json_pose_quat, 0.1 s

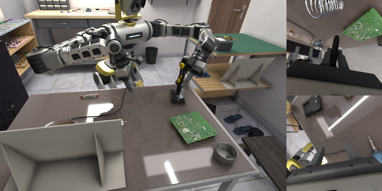R 349 -192 860, 5 36 -93, 65 -72 -24, 65. L 502 -38 882, 0 -74 -67, 100 0 0, 21. Base. Camera 869 -575 1242, -62 54 -57, 64 77 3
{"right": {"position": [0.349, -0.192, 0.860], "rotation": [0.164, -0.923, -0.336, -0.088], "gripper": 0.065}, "left": {"position": [0.502, -0.038, 0.882], "rotation": [0.287, 0.645, 0.647, -0.289], "gripper": 0.021}, "base": [0.000, 0.000, 0.000]}

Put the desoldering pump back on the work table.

{"right": {"position": [0.377, -0.174, 0.871], "rotation": [0.253, -0.871, -0.395, -0.149]}, "left": {"gripper": 0.000}}
